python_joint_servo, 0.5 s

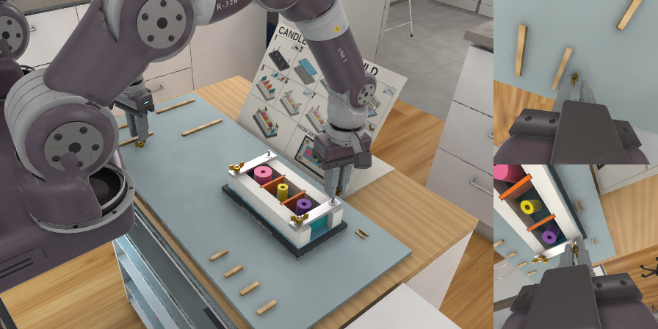R joints 5 46 23 78 0 33 -80, 513 -229 121, 0 0 -100, 96 -28 0, 13. L joints 19 21 65 87 0 7 -5, 331 284 54, 0 0 -100, 25 -97 0, 21. Torso joints 817. Base. Camera -27 -658 687, 48 64 -61, 80 -60 0
right.servo_j([0.092, 0.809, 0.397, 1.360, 0.007, 0.574, -1.390])
right.gripper.move(0.013)
left.servo_j([0.340, 0.370, 1.142, 1.510, -0.001, 0.117, -0.087])
left.gripper.move(0.021)
torso.move(0.817)
base.move(0.000, 0.000, 0.000)

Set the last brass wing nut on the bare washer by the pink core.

right.servo_j([0.090, 0.813, 0.398, 1.358, 0.004, 0.571, -1.392])
right.gripper.move(0.007)
left.servo_j([0.339, 0.371, 1.142, 1.509, -0.003, 0.118, -0.085])
